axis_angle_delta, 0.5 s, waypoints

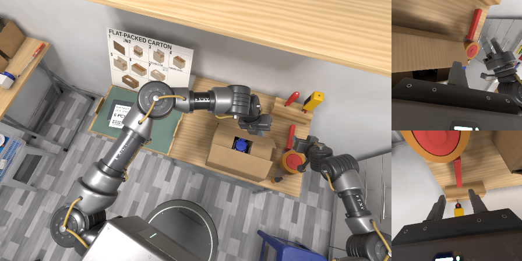R 736 -246 137, 57 17 -80, -31 95 -2, 55. L 632 -69 224, 11 -48 -87, 20 -85 50, 0. Base. Camera 256 17 1046, 29 17 -94, 51 -86 1

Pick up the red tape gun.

right position: 1.6 1.7 -1.3; rotation: 0.15 0.43 -0.89 5.3
left position: 0.0 0.0 0.0; gripper: 0.0
base: 0.0 0.0 0.0
